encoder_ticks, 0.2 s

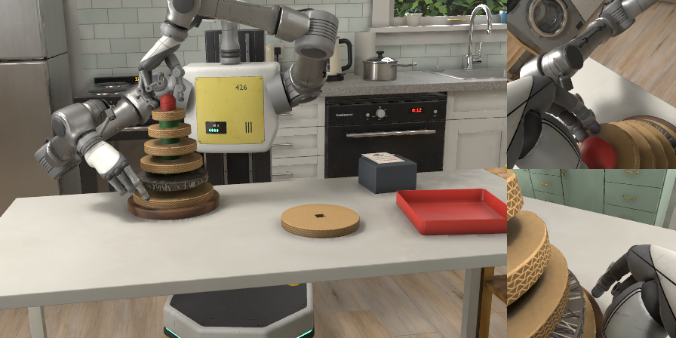R joints 43 49 -20 110 85 -76 34, 629 -163 841, -29 49 -82, 87 49 -2, 52, tips 11 4 134, 16 97 135, 7 47 81, -10 43 72. L joints 110 33 -64 87 117 -80 -12, 562 -97 1052, 4 23 -97, 7 97 23, 46, tips 13 -20 134, 26 -82 136, 6 -82 136, -11 -44 71. Torso joints 513. Base. Camera 1946 225 1240, -96 -8 -25, -8 100 -2
2539,2601,1820,3299,3013,1185,2433,52,11,4,134,16,97,135,7,47,81,-10,43,72,3304,2429,1318,3039,3384,1133,1907,46,13,-20,134,26,-82,136,6,-82,136,-11,-44,71,513,0,0,2048

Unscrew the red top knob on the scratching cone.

2534,2600,1822,3301,3011,1191,2429,51,11,4,134,17,97,135,7,47,81,-10,43,72,3277,2364,1391,2928,3454,992,1560,46,13,-20,134,26,-82,136,6,-81,135,-11,-44,71,513,0,0,2048
